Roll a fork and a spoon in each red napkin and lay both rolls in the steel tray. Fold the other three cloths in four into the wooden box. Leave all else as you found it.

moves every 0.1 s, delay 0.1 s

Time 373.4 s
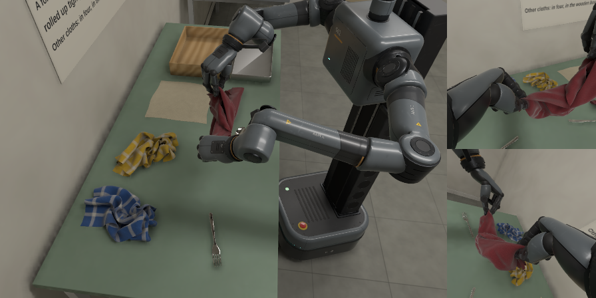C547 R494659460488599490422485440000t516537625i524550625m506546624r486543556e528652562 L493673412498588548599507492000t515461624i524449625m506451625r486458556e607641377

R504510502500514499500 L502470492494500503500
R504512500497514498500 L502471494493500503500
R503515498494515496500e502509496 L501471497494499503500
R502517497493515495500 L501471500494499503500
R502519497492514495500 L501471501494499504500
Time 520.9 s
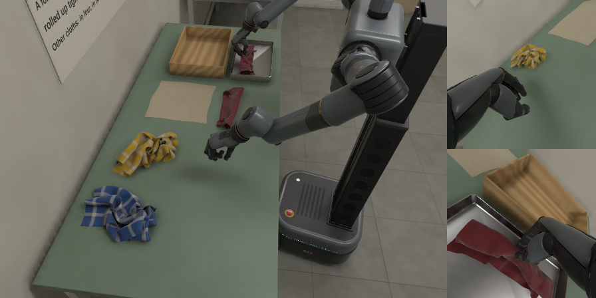C547 R524731633525597497404525509000t515536625i524550625m506551626r487548621e612631633 L498710439500600500598500483019t516471624i525435624m506436624r487460566e581606395

Rt503514496i499493498m500494497
hold
hold
hold
R500500500
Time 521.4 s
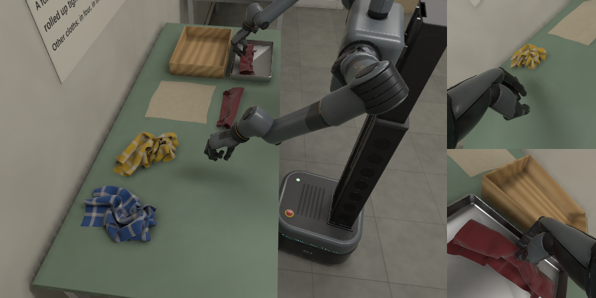C547 R524731633524597498404525510000t515536625i524551625m506551626r487548621e612631633 L498711439500600500598500483019t516471624i525435624m506436624r487460566e581606395

hold
hold
hold
hold
hold
hold
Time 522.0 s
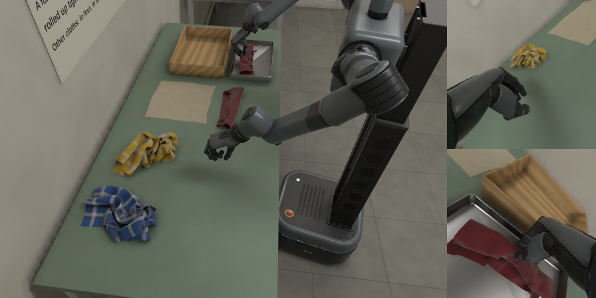C547 R524731633524597498404525510000t515536625i524551625m506551626r487548621e612631633 L498710439500600500598500483019t516471624i525435624m506436624r487460566e581606395

R502500500500500504500
R504501500501500508500
R508501501502500513500
R510501500502500516500t503515495i499492497
R511502499501499518500t503517495i499491497
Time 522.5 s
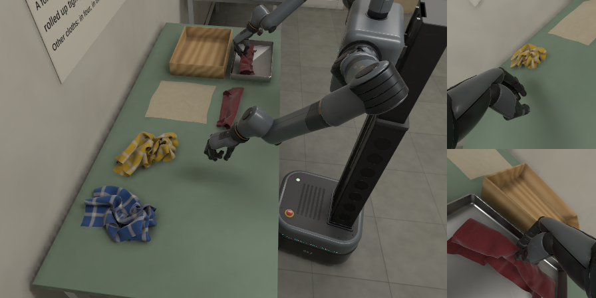C547 R525731633511599500401510510000t515536625i524551625m506551626r487548621e618631634 L498711438500600500598500483019t516471624i525435624m506436624r487460566e581606395

R510502498500499518500t503519494i499490496m500493496
R510502499500499515500t503521493i499489496m500492496
R508503499501499513500t504523492i499489496m500492496
R507503499501499513500t504525491i499488495m500491495
R508503499500500513500
